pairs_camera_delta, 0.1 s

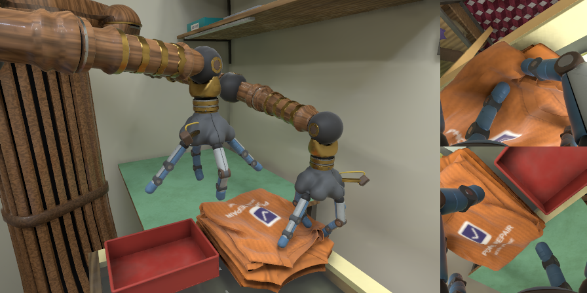R -27 91 694, 3 96 28, -43 -24 87, 109, tips 0 -64 179, 146 0 158, 0 64 179, -144 0 160. L 265 222 772, 2 95 31, 62 23 -75, 30, tips 0 27 178, 139 0 164, -1 -22 177, -142 0 161. Base. Camera 1377, -3 -96 -28

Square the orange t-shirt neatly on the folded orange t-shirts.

R: position x=+0 y=+0 z=+0 grip=+1 thumb thumb_x=+0 thumb_y=+0 thumb_z=+0 middle middle_x=+0 middle_y=+0 middle_z=+0 ring ring_x=-3 ring_y=+0 ring_z=-3 | L: position x=+1 y=-4 z=-1 rotation rx=+0.1 ry=+1.4 rz=+0.5 grip=+17 thumb thumb_x=+0 thumb_y=+6 thumb_z=+1 index index_x=+4 index_y=+0 index_z=-3 middle middle_x=+1 middle_y=-12 middle_z=+2 ring ring_x=-5 ring_y=+0 ring_z=-4 | base forward=+0 left=+0 turn_left=+0.0
